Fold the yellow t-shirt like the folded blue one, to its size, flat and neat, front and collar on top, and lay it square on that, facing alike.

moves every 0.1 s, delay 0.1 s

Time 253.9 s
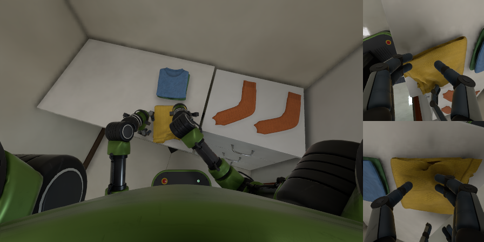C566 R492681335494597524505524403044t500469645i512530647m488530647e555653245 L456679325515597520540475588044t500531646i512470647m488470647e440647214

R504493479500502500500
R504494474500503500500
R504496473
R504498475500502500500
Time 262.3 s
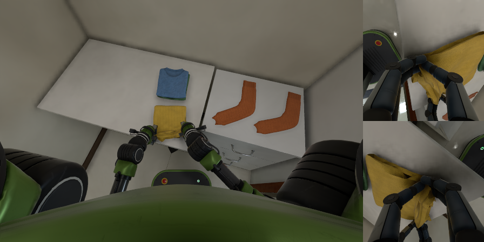C566 R499691322486593535534537414000t500495641i512502643m488511645e573648226 L460691318513593535534463586000t500504641i512497643m488491645e430639199

R500485502 L500484503499500500500
R501484502i500493497m500485494 L500484503
R501484502499501499500 L500484502
R501485502 L500485502
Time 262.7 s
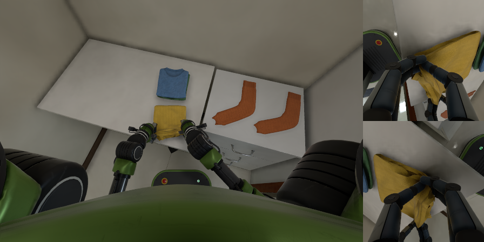C566 R499687323486593534534537413000t500495642i512502643m488511645e572648227 L460687319513593535534463587000t500504641i512497642m488491645e431639200

R500487501t500513494 L500487502
R500491501 L501490502
R500494500t500513493
R500497500t500513493i500492496m500484494
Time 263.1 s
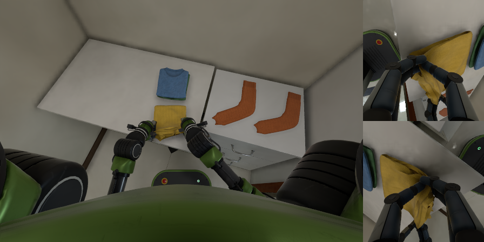C566 R499683323487593534534536413000t500495642i512502643m488511646e571649227 L460683319513593534534463587000t500504641i512497642m488491645e431640200

L500499500
hold
Rm500484493
Rt500514493
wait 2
L500502500499500500500
L501504500498500501500
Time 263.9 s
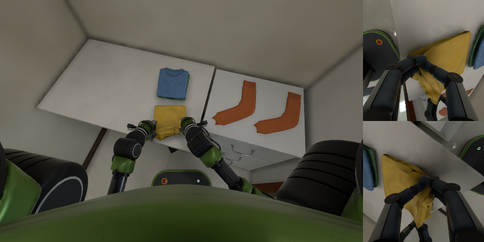C566 R499683323487593534533536413000t500495642i512502643m488511646e571649227 L460683319513593534534464587000t500504641i512497642m488491645e431640200

L501507501497499501500
L502510502496499502500
L502512502495499502500
L502513502495499502500
